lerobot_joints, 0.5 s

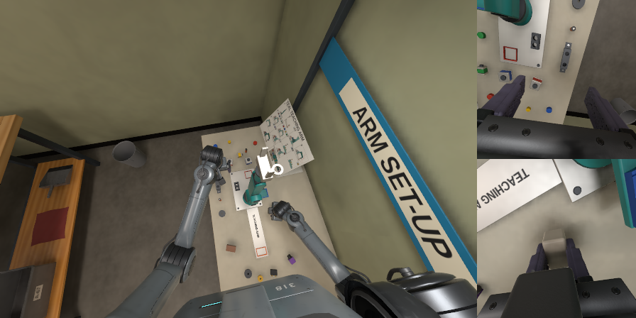R joints -22 13 -16 85 -12 -59 -43, 224 -223 818, 0 0 -100, 96 -29 0, 31. L joints 12 -6 -25 86 -2 -99 27, 462 42 1049, 0 0 -100, 0 100 0, 94. Torso joints 712. Base. Camera 215 -11 1819, 36 -7 -93, -19 -98 0
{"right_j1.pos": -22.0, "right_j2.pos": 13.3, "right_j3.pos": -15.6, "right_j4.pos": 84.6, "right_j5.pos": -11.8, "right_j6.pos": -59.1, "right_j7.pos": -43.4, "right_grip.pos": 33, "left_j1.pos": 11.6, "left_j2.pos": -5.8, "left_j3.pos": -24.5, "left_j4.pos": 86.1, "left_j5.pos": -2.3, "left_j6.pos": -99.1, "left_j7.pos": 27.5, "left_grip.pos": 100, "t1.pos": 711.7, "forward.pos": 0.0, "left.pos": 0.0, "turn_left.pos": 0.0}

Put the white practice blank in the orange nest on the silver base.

{"right_j1.pos": -30.5, "right_j2.pos": 22.4, "right_j3.pos": -37.3, "right_j4.pos": 95.6, "right_j5.pos": 5.5, "right_j6.pos": -58.2, "right_j7.pos": -45.6, "right_grip.pos": 20, "left_j1.pos": 11.6, "left_j2.pos": -5.8, "left_j3.pos": -24.6, "left_j4.pos": 86.0, "left_j5.pos": -2.3, "left_j6.pos": -99.0, "left_j7.pos": 27.5, "left_grip.pos": 100, "t1.pos": 711.8, "forward.pos": 0.0, "left.pos": 0.0, "turn_left.pos": 0.0}
